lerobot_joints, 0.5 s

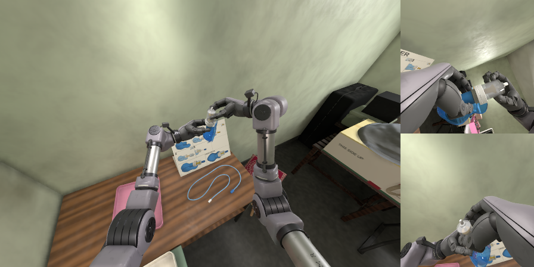R joints 53 8 97 44 -91 55, 669 -163 540, 11 86 -50, 99 -16 -4, 28, tips 15 25 124, 22 68 125, 5 69 125, -12 43 56, -28 41 51. L joints 63 -15 40 84 -68 28, 672 -151 474, -44 -86 25, -86 49 16, 21, tips 8 -25 124, 22 -61 124, 5 -62 124, -12 -44 56, -28 -40 51. Torso joints 549. Base. Head -13 44. Camera 240 -18 866, 70 -16 -70, -22 -98 0
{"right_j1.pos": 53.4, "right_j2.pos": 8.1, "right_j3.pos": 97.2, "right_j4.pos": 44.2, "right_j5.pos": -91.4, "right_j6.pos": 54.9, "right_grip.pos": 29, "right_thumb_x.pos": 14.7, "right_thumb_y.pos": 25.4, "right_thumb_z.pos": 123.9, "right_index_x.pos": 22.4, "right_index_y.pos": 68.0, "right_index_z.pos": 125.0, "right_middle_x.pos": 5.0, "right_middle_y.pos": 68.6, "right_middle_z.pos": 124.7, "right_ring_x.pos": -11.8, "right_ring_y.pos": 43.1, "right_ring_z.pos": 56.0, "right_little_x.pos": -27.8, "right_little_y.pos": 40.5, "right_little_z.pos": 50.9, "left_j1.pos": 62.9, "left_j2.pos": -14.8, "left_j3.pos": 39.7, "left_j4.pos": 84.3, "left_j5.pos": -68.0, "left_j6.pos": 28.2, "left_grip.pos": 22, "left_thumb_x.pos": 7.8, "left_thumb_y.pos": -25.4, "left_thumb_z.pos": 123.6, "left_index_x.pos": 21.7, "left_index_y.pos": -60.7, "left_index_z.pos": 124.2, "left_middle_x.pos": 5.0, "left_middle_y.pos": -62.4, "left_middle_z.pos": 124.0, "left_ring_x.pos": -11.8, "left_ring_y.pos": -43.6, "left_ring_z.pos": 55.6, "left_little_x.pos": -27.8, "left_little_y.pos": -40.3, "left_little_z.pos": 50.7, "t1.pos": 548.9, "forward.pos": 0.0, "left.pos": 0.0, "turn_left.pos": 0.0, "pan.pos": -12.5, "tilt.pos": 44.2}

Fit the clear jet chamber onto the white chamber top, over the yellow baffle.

{"right_j1.pos": 52.7, "right_j2.pos": 8.1, "right_j3.pos": 97.5, "right_j4.pos": 44.2, "right_j5.pos": -91.1, "right_j6.pos": 54.7, "right_grip.pos": 14, "right_thumb_x.pos": 20.0, "right_thumb_y.pos": 67.3, "right_thumb_z.pos": 104.0, "right_index_x.pos": 20.4, "right_index_y.pos": 45.7, "right_index_z.pos": 117.4, "right_middle_x.pos": 5.0, "right_middle_y.pos": 47.0, "right_middle_z.pos": 115.3, "right_ring_x.pos": -11.7, "right_ring_y.pos": 43.2, "right_ring_z.pos": 56.1, "right_little_x.pos": -27.6, "right_little_y.pos": 40.6, "right_little_z.pos": 50.9, "left_j1.pos": 62.9, "left_j2.pos": -14.8, "left_j3.pos": 39.8, "left_j4.pos": 84.3, "left_j5.pos": -68.0, "left_j6.pos": 28.1, "left_grip.pos": 7, "left_thumb_x.pos": 15.6, "left_thumb_y.pos": -54.4, "left_thumb_z.pos": 114.6, "left_index_x.pos": 20.7, "left_index_y.pos": -46.0, "left_index_z.pos": 118.5, "left_middle_x.pos": 5.0, "left_middle_y.pos": -49.5, "left_middle_z.pos": 118.3, "left_ring_x.pos": -11.7, "left_ring_y.pos": -43.2, "left_ring_z.pos": 55.5, "left_little_x.pos": -27.3, "left_little_y.pos": -39.5, "left_little_z.pos": 51.4, "t1.pos": 548.9, "forward.pos": 0.0, "left.pos": -0.2, "turn_left.pos": 0.0, "pan.pos": -12.4, "tilt.pos": 44.3}
